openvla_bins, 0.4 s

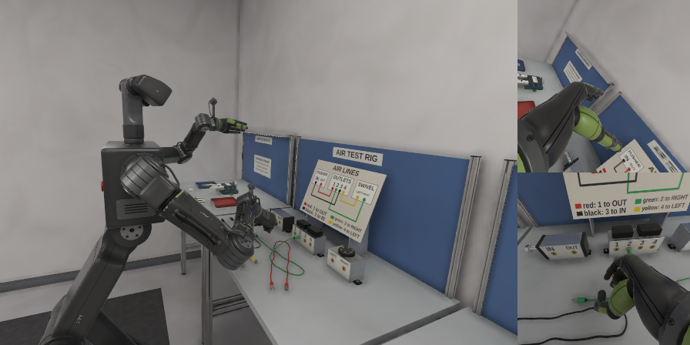R 24 246 1202, -17 66 73, 99 12 12, 12, tips 17 28 106, 18 66 108, 6 43 74, -10 40 66, -22 39 60. L -68 -230 1321, 97 20 15, 9 28 -96, 96, tips 15 12 123, 21 -106 124, 4 -106 125, -13 -107 122, -28 -104 102. Base. Camera 535, 4 -98 -18

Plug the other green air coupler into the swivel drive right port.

112 147 150 102 80 95 32 128 128 128 128 128 128 128 128 128 128 128 128 128 128 128 128 128 128 128 128 128 255 128 128 128 128 128 128 128 128 128 128 128 128 128 128 128 128 128 128
